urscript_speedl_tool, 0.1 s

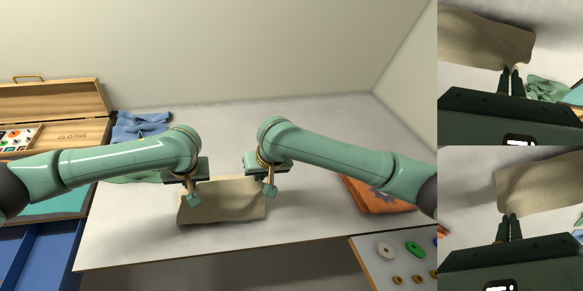R 116 506 326, -3 98 21, -99 -1 -10, 4. L -80 508 303, -1 98 20, -99 1 -10, 7. Base. Head -6 49. Camera 1459, 0 75 66, 100 0 0

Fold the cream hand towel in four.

speedl(in_tool([-0.073, 0.019, 0.106, 0.00, 0.11, 0.02]), a=5) # right
rq_move(252) # right
speedl(in_tool([-0.078, 0.014, 0.110, 0.06, 0.19, -0.02]), a=5) # left
rq_move(237) # left
set_base([0.000, 0.000, 0.00])
set_head([0.00, 0.00])
